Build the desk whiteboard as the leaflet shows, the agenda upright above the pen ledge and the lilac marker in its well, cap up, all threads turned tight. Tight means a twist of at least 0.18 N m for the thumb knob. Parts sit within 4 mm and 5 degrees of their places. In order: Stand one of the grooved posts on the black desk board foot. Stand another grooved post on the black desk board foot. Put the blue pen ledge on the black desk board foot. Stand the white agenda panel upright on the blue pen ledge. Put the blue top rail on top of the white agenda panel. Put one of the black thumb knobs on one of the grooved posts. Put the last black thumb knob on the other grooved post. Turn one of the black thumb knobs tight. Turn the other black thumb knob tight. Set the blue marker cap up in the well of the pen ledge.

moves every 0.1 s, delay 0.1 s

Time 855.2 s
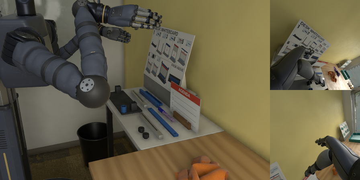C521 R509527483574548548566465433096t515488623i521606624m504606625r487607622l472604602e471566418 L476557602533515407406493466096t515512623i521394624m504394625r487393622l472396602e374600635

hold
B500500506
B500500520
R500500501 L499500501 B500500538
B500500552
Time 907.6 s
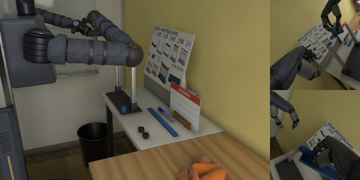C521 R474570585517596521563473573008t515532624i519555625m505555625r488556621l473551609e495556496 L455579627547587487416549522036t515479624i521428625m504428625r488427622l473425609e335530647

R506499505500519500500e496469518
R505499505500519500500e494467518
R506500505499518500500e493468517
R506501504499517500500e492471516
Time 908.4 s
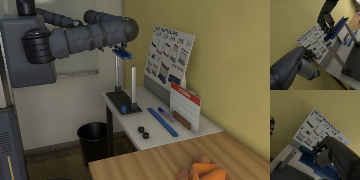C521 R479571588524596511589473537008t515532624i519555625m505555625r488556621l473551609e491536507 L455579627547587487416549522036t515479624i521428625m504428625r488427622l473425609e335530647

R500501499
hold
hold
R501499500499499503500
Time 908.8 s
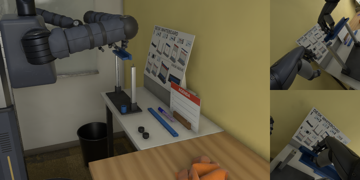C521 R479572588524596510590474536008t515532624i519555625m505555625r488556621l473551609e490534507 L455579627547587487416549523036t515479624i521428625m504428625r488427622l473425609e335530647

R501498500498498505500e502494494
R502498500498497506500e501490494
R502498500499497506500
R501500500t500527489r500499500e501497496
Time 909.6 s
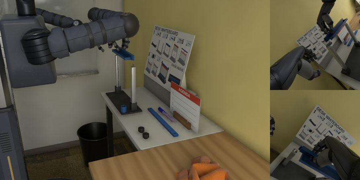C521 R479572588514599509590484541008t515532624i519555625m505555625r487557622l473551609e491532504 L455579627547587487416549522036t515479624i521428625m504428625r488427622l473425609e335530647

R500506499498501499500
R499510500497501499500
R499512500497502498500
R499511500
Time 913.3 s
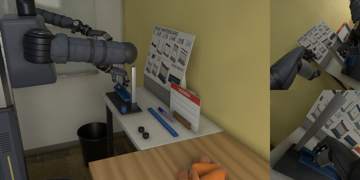C521 R479625588516598509591482538008t515532624i519555625m505556625r487557622l473551609e490560508 L455579627547587487416549523036t515479624i521428625m504428625r488427622l473425609e335530647

Rt500514496i501491497m500496498
Rt499500500i500499500m500499500r500499500
Rt500499500i499501500m500501500r500502500l500502500
Rt500498500i499503500m500503500r500503500l500503500
Rt500498500i500504500m500504500r500505500l500505500
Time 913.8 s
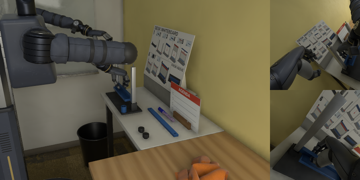C521 R479625588516598508591482538013t515529625i519557625m505557625r487558622l473553609e490560508 L455579627547587487416549523036t515479624i521428625m504428625r488427622l473425609e335530647

Rt500494500i500510500m500509500r500509500l499511500
Rt500496500i501509500m500509500r500508500l499514500
Rt500499500
Ri501502500l500507500
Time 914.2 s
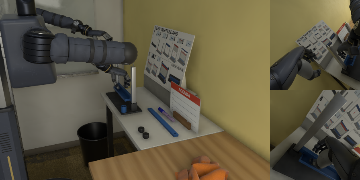C521 R479625588516598508591482538026t515525625i520566625m505566625r487567622l472565609e490560508 L455579627547587487416549523036t515479624i521428625m504428625r488427622l473425609e335530647

hold
Ri501500500
hold
R500497500
R500493500
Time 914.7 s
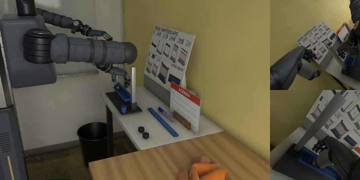C521 R479625588516598508591482538026t515526625i521567625m505567625r487568622l473570609e490560508 L455579627547587487416549523036t515479624i521428625m504428625r488427622l473425609e335530647

R500486499
R500478499
R500470500e503481499
R500464500e503476499
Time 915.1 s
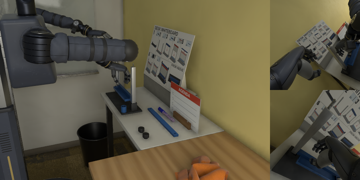C521 R479617588516598509591482538026t515526625i521567625m505568625r487568622l473570609e491557507 L455579627547587487416549523036t515479624i521428625m504428625r488427622l473425609e335530647

R500465500
R500472500
R500482500
R500492500
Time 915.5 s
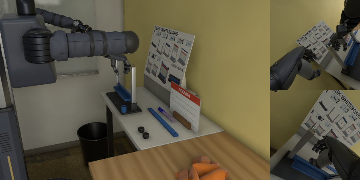C521 R479603588516598508591482538026t515526625i521567625m505568625r487568622l473570609e492548507 L455579627547587487416549522036t515479624i521428625m504428625r488427622l473425609e336530647

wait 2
R500500500i500501500
Rt500496501i500506502m499502501r500499499
Rt500485502i501518503m500512502r501488493l501494499
Rt500473501i502526501m501525502r502477477l504480489
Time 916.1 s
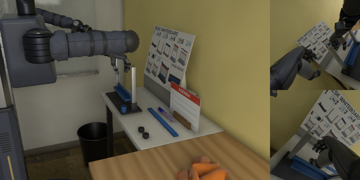C521 R479602588516598508591482538032t515523625i521571627m504569626r487566621l473570609e492548507 L455579627547587487416549523036t515479624i521428625m504428625r488427622l473425609e336530647

Rt500469498i502530497m502531500r502475458l506471471
Rt500477496m502526498r504487455l505477458
Ri501511497r500497472l502491465
Rr500500492l500499484
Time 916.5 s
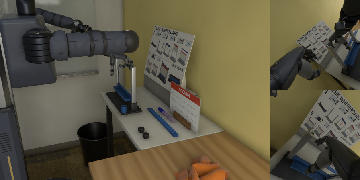C521 R479602588516598508591482538096t515489623i523605625m506605626r491540569l479538566e492548507 L455579627547587487416549523036t515479624i521428625m504428625r488427622l473425609e336530647

Rr500500498l501500496
Rr500500498l501501497
R501499499t500509501i500496501m500496499
R509497493t500516501i500488501m500488499
R518495485500500499500t500515501i500486501m500488500
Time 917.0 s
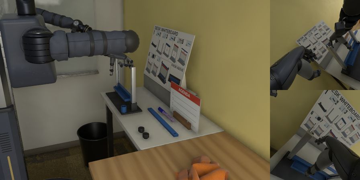C521 R479602588516598508591482538096t515490624i524605625m506605625r490540567l479539560e492548507 L455579627547587487416549522036t515479624i521428625m504428625r488427622l473425609e336530647

R528493476501500498500t500512500i500488500m500487500e511492469
R536491470501500497500t500514500i500489500m500487500e513490460
R540489467501500497500t500514500i500488500m500488500e511490456
R540489467501501497500t500513500i500488500m500488500e509491454
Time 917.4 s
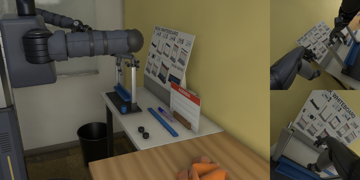C521 R491599579519598509590479538064t515509624i524588625m506588625r490540566l479539559e496545494 L455579627547587487416549522036t515479624i521428625m504428625r488427622l473425609e336530647

R539490467501501497500t500510500i500488500m500488500e506492453
R540489467501500497500t500508500i500488500m500488500e503494453
R539490466501500497500t501501500i500498500m500499500e500494453
R539491466501500496500t501511498i499494499m500495499r500501498l500500499e497494457
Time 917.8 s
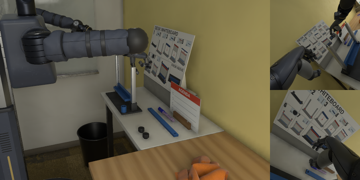C521 R509594564523597511589474537034t515523624i524572626m506572625r490540566l479539559e499541473 L455579627547587487416549522036t515479624i521428625m504428625r488427622l473425609e336530647

R538493465501500496500t500500499i500498500m500499500r500501500l500500501e495500456
R537494464501501497500t501509498i500493499m500493499r500500498l500500499e493501457
R535497462501501497500t500497501i501499500m500498500r500500501l500500501e490500457
R534498460502500496500t500504499i500497499m500498499r499500500l500500499e488503460
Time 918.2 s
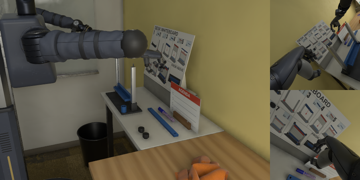C521 R526591549528595512588469536024t515529623i523567625m506569625r490540566l479539559e497540454 L455579627547587487416549523036t515479624i521428625m504428625r488427622l473425609e336530647

R532500458502500496500t499496502i500502501m500501501r500500501l500500501e485505458
R530504457501500496500t499497501e484505462
R528506456501500496500e482507463
R527505458502501495500t500499500e482505467
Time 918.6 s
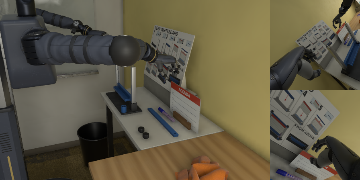C521 R541592531533593514586464535025t515527624i524567626m506568625r490540566l479539560e491542436 L455579626547587487416549522036t515479624i521428625m504428625r488427622l473425609e335531647

R521507465
R515504475501500498500
R508502487
R502500496500500499500
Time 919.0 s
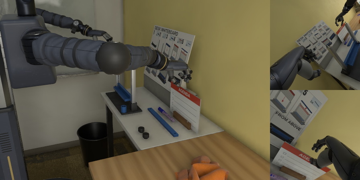C521 R551594515538591516584459534026t515527624i524568626m506568625r490540566l479539560e485544424 L455579626547587487416549523036t515479624i521428625m504428625r488427622l473425609e335531647

hold
hold
R502507502497500506500
R504514503495501512500
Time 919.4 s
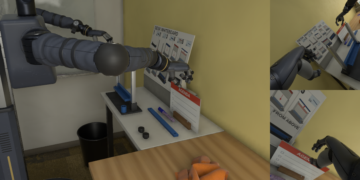C521 R551594514539591516584458534026t515527624i524568626m506568625r490540566l479539560e484545423 L455579627547587487416549522036t515479624i521428625m504428625r488427622l473425609e335530647

R506517504494501514500
R505517504495500513500
R504515503497500508500
R503514501499500503500
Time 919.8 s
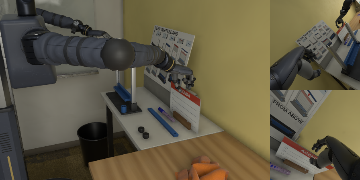C521 R553601516521597508590478536026t515527624i524568626m506568625r490540566l479539560e488542430 L455579627547587487416549522036t515479624i521428625m504428625r488427622l473425609e335530647

R501509500
hold
hold
hold
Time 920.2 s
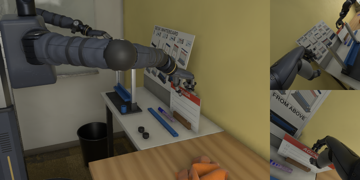C521 R553605516518598507591480537026t515527624i524568626m506568625r490540566l479539560e489544432 L455579627547587487416549523036t515479624i521428625m504428625r488427622l473425609e335530647

Rt500505500i500493500m500495500
hold
Rt500505500i500493500m500494500
Rt500505500i500493500m500495500
Rt500504500i500493500m500494500
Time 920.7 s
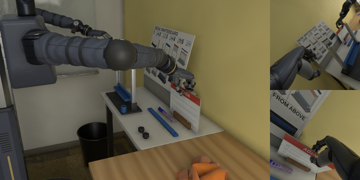C521 R553605516518598507591480536014t515532624i524560626m506562626r490540566l479539560e489544432 L455579627547587487416549523036t515479624i521428625m504428625r488427622l473425609e335530647

Rt500504500i500492499m500494500
Rt500505500i500494499m500494500
Rt500505500m500494500
R500496500t500503499m500499499
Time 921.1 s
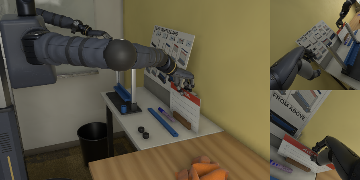C521 R553605516518598507591480536003t515536625i524553626m506555626r490540566l479539560e489544432 L455579627547587487416549523036t515479624i521428625m504428625r488427622l473425609e335530647

R500489500t501509496i498494497m500497497r500500498l500500498e499491499
R500480500t502515494i497491496m499495496r500500497l501500497
R499471500t502517494m499494497
R499473500i498491496r500500497l501501497
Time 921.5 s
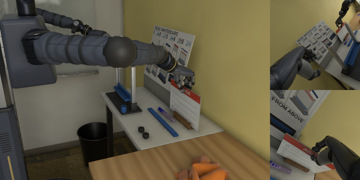C521 R553599516518598507591480536000t515538624i524552625m506553624r490540564l479539558e488540431 L455579627547587487416549523036t515479624i521428625m504428625r488427622l473425609e335530647

R500486500r500500497
Rl500500498
Ri497492497r500500497l500500498
hold
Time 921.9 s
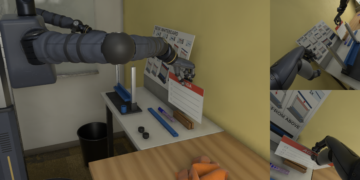C521 R553594516518598507591480536000t515538624i525551625m506553625r491540561l479540555e488539430 L455579627547587487416549522036t515479624i521428625m504428625r488427622l473425609e335530647

R499498500r499500497l500501498 L499498500
R499494500e500494500 L499495500e500495500
R500490500e500489500 L500491500e500490501
R500486500r500501499l500501498e500485501 L500486500e501486501
